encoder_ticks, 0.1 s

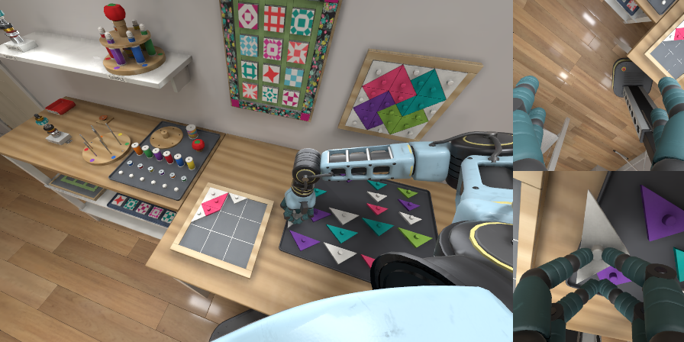R joints 63 66 -95 117 -108 72 -19, 350 -250 78, -11 3 -99, -29 -96 0, 7, tips 19 -13 131, 19 11 131, -19 6 130, -19 -6 130. L joints 149 46 -131 65 -58 112 -80, 472 390 553, 0 0 -100, 0 -100 0, 112, tips 19 66 131, 19 -66 131, -19 -66 131, -19 66 131. Torso joints 813. Base. Head -21 52. Camera 124 -27 686, 57 -22 -79, -36 -93 0
2762,2795,972,3376,817,2863,1830,7,19,-13,131,19,11,131,-19,6,130,-19,-6,130,3743,2568,557,2783,1383,3318,1143,112,19,66,131,19,-66,131,-19,-66,131,-19,66,131,813,0,0,2048,1808,2640

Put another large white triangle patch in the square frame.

2811,2609,965,3244,840,2910,1650,0,19,-5,128,19,-1,126,-19,-4,125,-19,4,125,3744,2569,557,2784,1383,3319,1143,112,19,66,131,19,-66,131,-19,-66,131,-19,66,131,813,0,0,2048,1808,2640
